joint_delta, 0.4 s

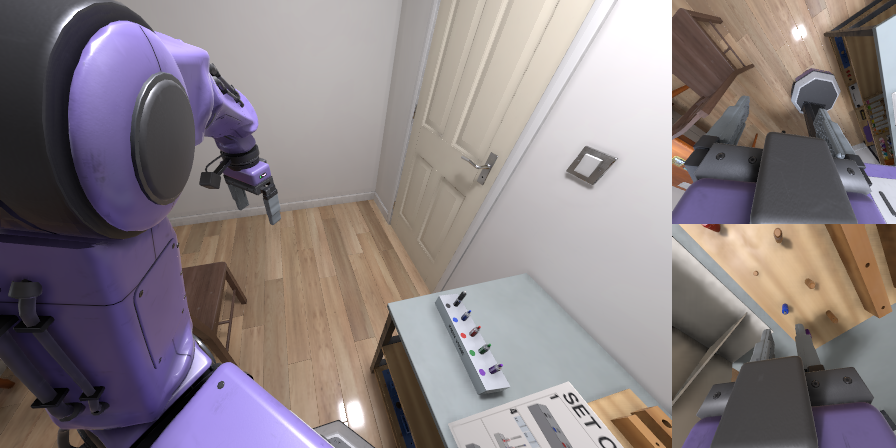R joints 65 122 87 108 -63 -74 -9, 232 -616 146, 0 1 -100, 23 -97 -1, 32. L joints 170 -14 -38 113 42 -81 -21, 381 411 423, 0 0 -100, 0 -100 0, 94. Torso joints 796. Base. Camera 121 42 758, 63 37 -68, 51 -86 0

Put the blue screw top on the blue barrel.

R518435386449425621373500 L501500499501499501499500 B500500500
